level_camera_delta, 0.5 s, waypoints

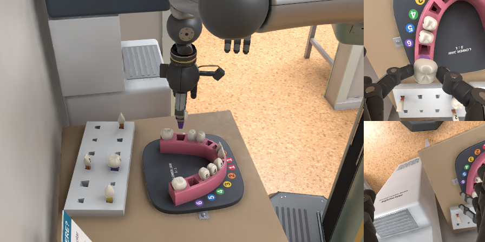R 153 520 1007, 0 100 0, -12 0 -99, 126, tips 0 -75 145, 23 74 147, 0 74 147, -23 74 147. L 10 652 840, -1 100 1, -11 1 -99, 25, tips 0 23 144, 23 -79 144, 0 -19 146, -23 -79 145. Camera 790, 1 63 78, 100 -2 0

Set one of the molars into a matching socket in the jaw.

R500500500 L500510500499497500485t500477490i500500500m500535482r500500500
